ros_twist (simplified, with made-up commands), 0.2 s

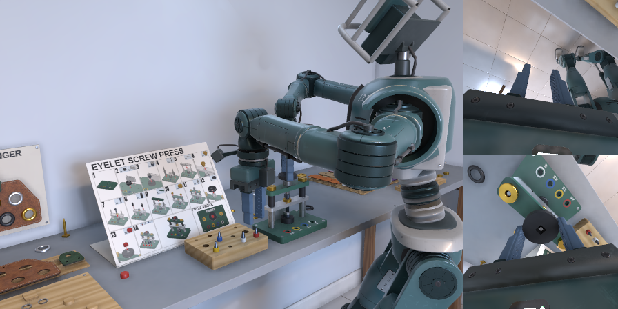R 342 -86 180, -1 0 -100, -38 92 0, 56. L 348 332 198, 0 -1 -100, -34 -94 1, 35. Base. Camera 134 1192 540, 28 -93 -22, -96 -29 -3

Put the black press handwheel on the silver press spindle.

right_twist: {linear: {x: 0.001, y: 0.000, z: -0.025}, angular: {x: 0.00, y: 0.00, z: 0.00}}
right_gripper: {position: 0.046}
left_twist: {linear: {x: 0.000, y: 0.000, z: 0.000}, angular: {x: 0.00, y: 0.00, z: 0.00}}
left_gripper: {position: 0.035}
cmd_vel: {linear: {x: 0.000, y: 0.000}, angular: {z: 0.00}}
